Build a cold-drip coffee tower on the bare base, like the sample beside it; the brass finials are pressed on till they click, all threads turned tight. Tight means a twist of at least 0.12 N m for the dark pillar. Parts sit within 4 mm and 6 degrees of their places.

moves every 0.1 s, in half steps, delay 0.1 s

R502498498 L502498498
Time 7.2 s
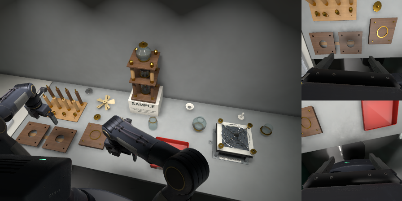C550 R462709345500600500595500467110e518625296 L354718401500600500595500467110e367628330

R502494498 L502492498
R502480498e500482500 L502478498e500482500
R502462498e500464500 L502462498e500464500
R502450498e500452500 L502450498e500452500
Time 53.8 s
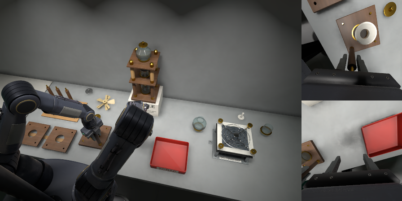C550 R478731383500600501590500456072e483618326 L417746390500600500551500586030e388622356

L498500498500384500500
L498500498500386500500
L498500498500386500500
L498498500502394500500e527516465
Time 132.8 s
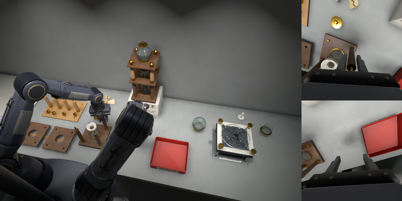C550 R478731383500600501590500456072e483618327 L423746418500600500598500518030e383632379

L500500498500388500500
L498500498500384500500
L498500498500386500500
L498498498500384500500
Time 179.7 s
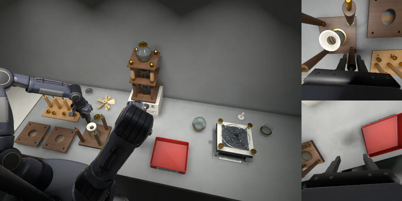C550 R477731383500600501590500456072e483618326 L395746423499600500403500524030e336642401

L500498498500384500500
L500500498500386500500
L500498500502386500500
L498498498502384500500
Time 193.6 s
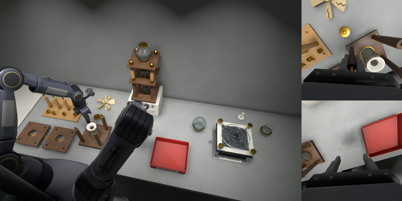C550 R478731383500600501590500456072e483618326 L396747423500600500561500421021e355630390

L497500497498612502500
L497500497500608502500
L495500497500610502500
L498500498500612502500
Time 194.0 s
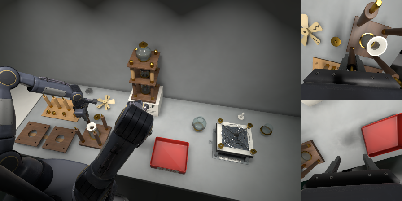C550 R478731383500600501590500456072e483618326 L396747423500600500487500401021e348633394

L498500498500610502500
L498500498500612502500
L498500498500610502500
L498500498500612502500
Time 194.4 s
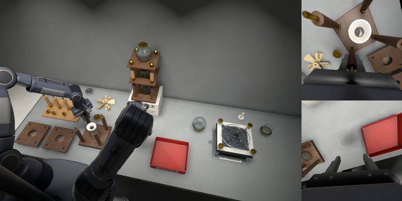C550 R477731383500600501590500456072e483618326 L396747423500600500420500440021e342637397

L498500498500610500500
L497500497498602500500
L497502497498588502500
L497502497500572502500
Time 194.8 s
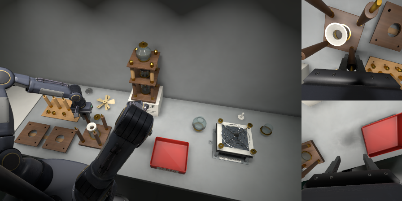C550 R477731383500600501590500456072e483618326 L395747423500600500401500511022e337641400

L498500498500558500500
L498500498498542502500
L498500498498528502500e494514510
L498500498500522500500
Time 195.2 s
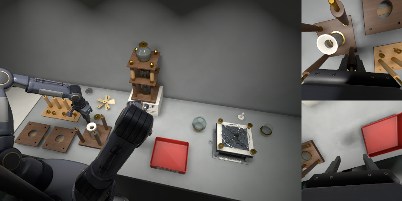C550 R477731383500600501590500456072e483618326 L395747423500600500414500551022e335643402

L498500498500518500500
hold
hold
hold
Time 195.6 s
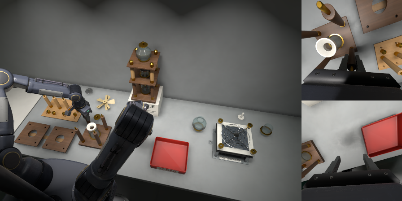C550 R477731383500600501590500456072e484618327 L395747423500600500420500560021e333645402

hold
hold
L498500498500502500513
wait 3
L500500498
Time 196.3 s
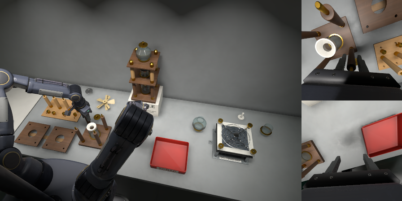C550 R477731383500600501590500456072e484618327 L395747423500600500420500560034e333645402

hold
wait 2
L500476498
L500450498
L500418498
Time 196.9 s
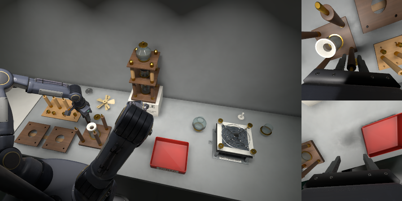C550 R477731383500600501590500456072e483618327 L395746423500600500421500561034e333644402

L498396498
L497392497500494500500
L495410497500484500505
L487464495500460500500
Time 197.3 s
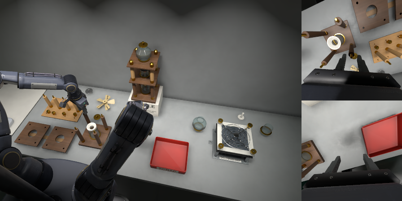C550 R477731383500600501590500456072e484618327 L395727423500600500420500560034e330635395

L480512494500434500510
L474524492500412500500
L472510492500400500505
L470500492500396500500
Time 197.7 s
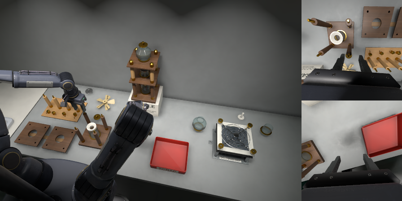C550 R477731383500600501590500456072e484618327 L392724422500600500402500521044e329631391

L469500490500392500506
L471498490500394500500
L472500492500396500500
L470508492500392500500
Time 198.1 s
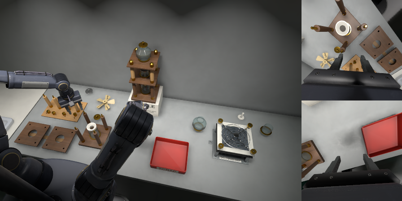C550 R477731383500600501590500456072e484618327 L386725421500600500414500448055e329625385

L469518490500394500504
L470526492500396500500
L470532492500396500500
L469534490500392500500
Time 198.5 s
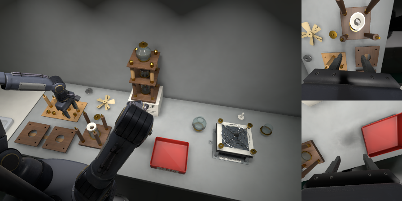C550 R477731383500600501590500456072e484618327 L380728419500600500473500404059e331622381

L469534490500396500503
L469534490500394500500
L472534492500394500500e515502503
L472534492500394500500
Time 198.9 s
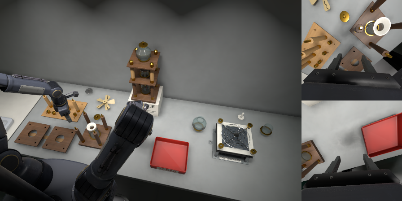C550 R477731383500600501590500456072e484618327 L374735418500600500547500412062e334620380

L470534492500394500500
L469534490500394500500
L469534490500392500504
L472534492500394500500
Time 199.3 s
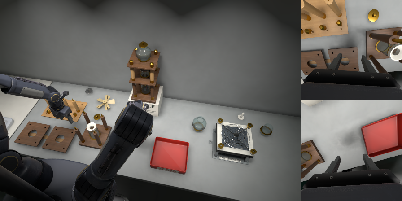C550 R477731383500600501590500456072e483618326 L368743417500600500595500469062e338621381

L470534492500394500505
L469534490500392500500
L469536490500394500500
L472534492500396500500
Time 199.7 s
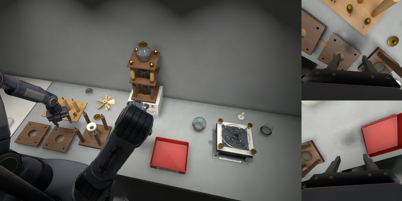C550 R477731383500600501590500456072e483618326 L362750415500600500591500542067e344622383

L474532494500404500500
L476526493500418500500
L480520494500436500503
L487512495500456500500
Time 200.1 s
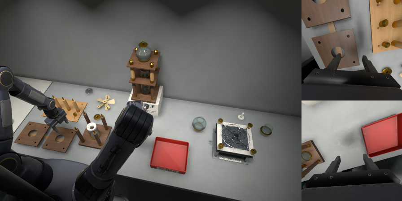C550 R477731383500600501590500456072e483618326 L356757414500600500544500590067e350625386

L493508495502474500500
L497504497502488500500
L498500498500496500500
hold
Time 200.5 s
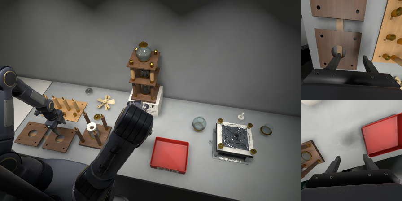C550 R477731383500600501590500456072e483618326 L355759413500600500521500598070e351626387

hold
hold
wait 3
L502514498
L504530499500502502500
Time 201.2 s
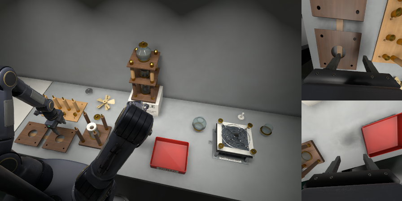C550 R477731383500600501590500456072e483618326 L354759413500600500522500598070e351626387

L504540499
L502538500
L500528498
L500518498
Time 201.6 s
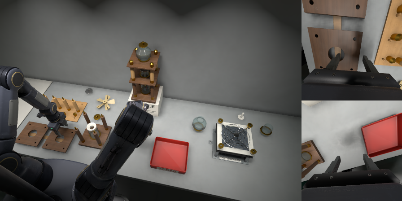C550 R478731383500600501590500456072e483618326 L355766413499600500522500597070e354632392

L500508498
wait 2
L498500498500500500460
L498500498500500500460
L500498498500500500460
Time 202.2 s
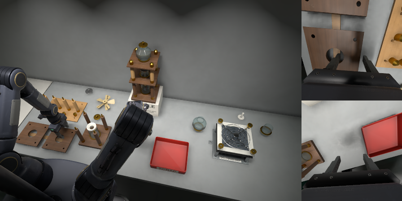C550 R477731383500600501590500456072e483618326 L355769413499600500522500597070e354634394

hold
L500498498500500500460
L498500498500500500490
L498500498500500500490
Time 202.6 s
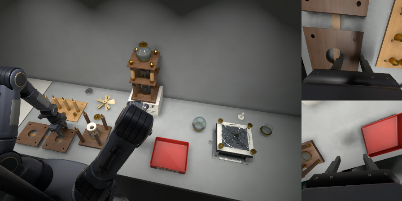C550 R477731383500600501590500456072e483618326 L355769413499600500522500597050e354634394

L500500498500500500490
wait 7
L500500500
hold
hold
L500480498
L502454500
L510420500
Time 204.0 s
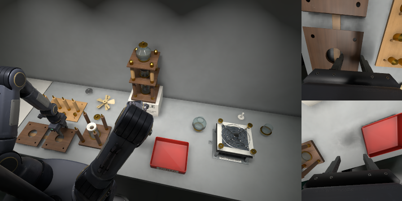C550 R477731383500600501590500456072e483618326 L355766413499600500523500597050e354633393

L518398500
L529388502e491432416
L534390505
L539390508
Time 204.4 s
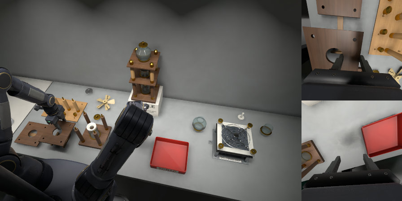C550 R477731383500600501590500456072e483618326 L360746414500600500522500597050e353620379

L544394506
L565414508
L587436511
L602464516
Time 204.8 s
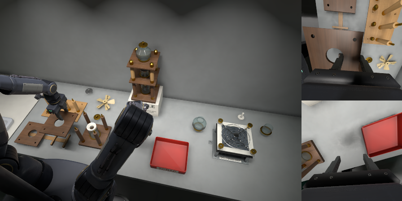C550 R477731383500600501590500456072e483618327 L372726416499600500522500597050e352612365

L608482517
L606492515
L593496514
L563506508
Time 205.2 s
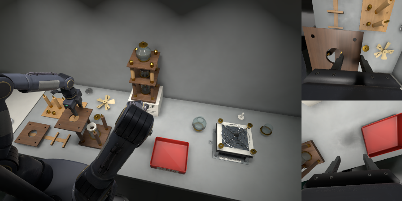C550 R478731383500600501590500456072e483618327 L394722420499600500522500597050e364614365

L530516504
L508512500
hold
hold
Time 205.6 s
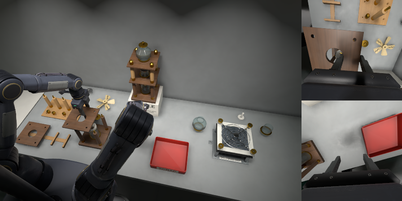C550 R478731383500600501590500456072e483618326 L400725421499600500522500597050e370618367

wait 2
L496498499
hold
L496498499
hold
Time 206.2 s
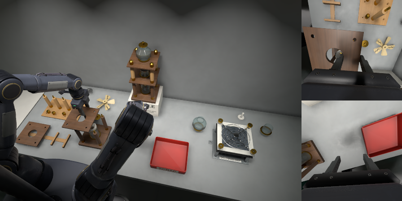C550 R478731383500600501590500456072e483618326 L400725421499600500522500597050e370617367

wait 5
L511500495
L525500492500498500500
L539502489
L543504490
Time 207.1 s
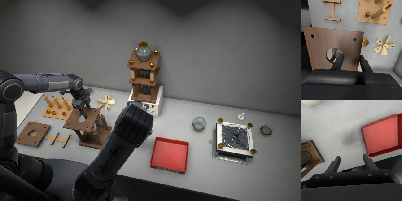C550 R477731383500600501590500456072e483618326 L402725421499600500522500598050e372618367

L533508493
L515512495
hold
hold
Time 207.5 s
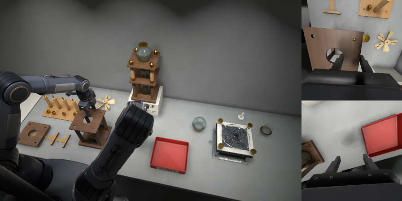C550 R478731383500600501590500456072e483618326 L409727420499600500522500598050e376620367

L498498498
hold
hold
L498502498
L498504498
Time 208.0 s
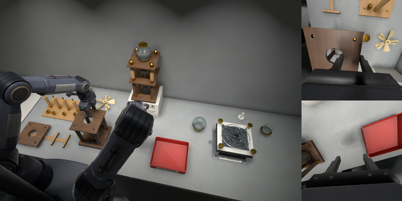C550 R478731383500600501590500456072e483618326 L409727419499600500522500598050e376620367

L498508498
L498508498
L498510498
L498510498
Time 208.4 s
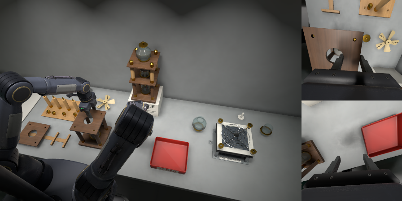C550 R478731383500600501590500456072e483618326 L409729419499600500522500598050e377621368

L498510498
L498510498
L498510498
L498510498
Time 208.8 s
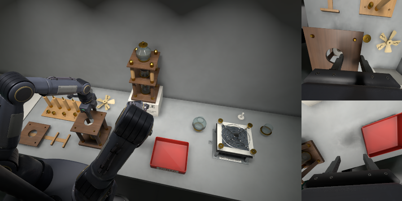C550 R478731383500600501590500456072e483618326 L409732420499600500522500598050e378622369

L498508498
L498506498
hold
hold
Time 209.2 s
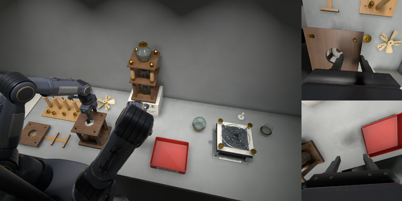C550 R478731383500600501590500456072e483618326 L409734420499600500522500598050e378623370

hold
L498500498500500500520
hold
hold
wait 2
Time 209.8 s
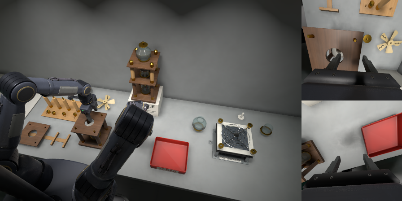C550 R478731383500600501590500456072e483618326 L409734420499600500522500598070e379623370

hold
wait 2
L498478498
L497456497
L495428497500504500500
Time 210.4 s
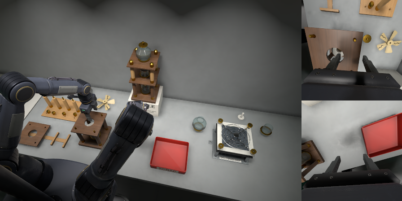C550 R478731383500600501590500456072e483618326 L409731420499600500522500598070e378622369

L489418496500514500487
L472442492500544500500
L451488484500574500477
L438514481500590500500
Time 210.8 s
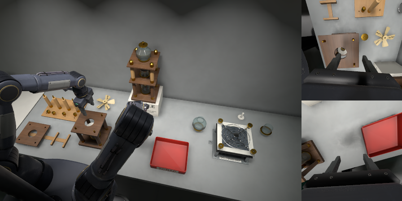C550 R478731383500600501590501456072e483618326 L405719418499600500541500591060e370616365

L434516482500596500488
L434510480500600500500
L434502480498600500500
L436496481498598500500
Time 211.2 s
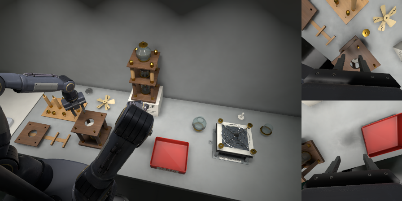C550 R478731383500600501590501456072e483618327 L392722415500600501590500544041e357613366

L436492481500598500495
L440490481500594500500
L445492482500586500500
L454494486500572500500
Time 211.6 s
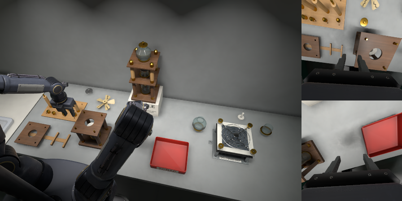C550 R477731383500600501590500456072e483618326 L380720411500600500597500477036e343611365

L464494487500556500500
L475496491500538502500
L484498493500524502497
L493498497500512500497
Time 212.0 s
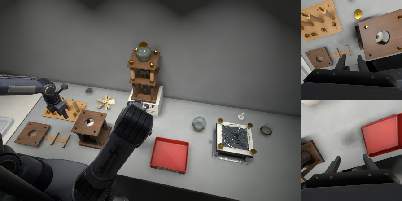C550 R477731383500600501590500456072e483618327 L373720409500600501583500444036e335611362

L498498498500502500497
L500498498500500500497
hold
hold
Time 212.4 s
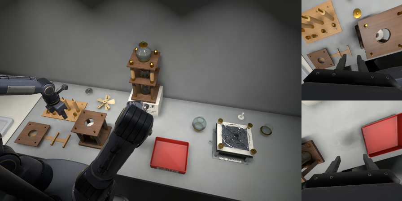C550 R477731383500600501590500456072e483618327 L373720409500600501581500441033e334611362

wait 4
L500500498
hold
hold
L500498498
hold
B500497500
B501492500
B502486500
B503481500
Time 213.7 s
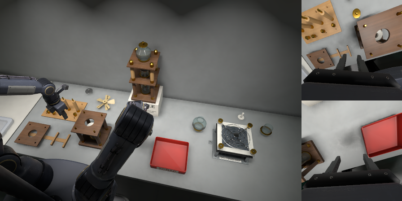C550 R478731383500600501590500456072e485618326 L374720409500600501581500441033e336611362

B504475500
B505469500
B505463499
B506458499
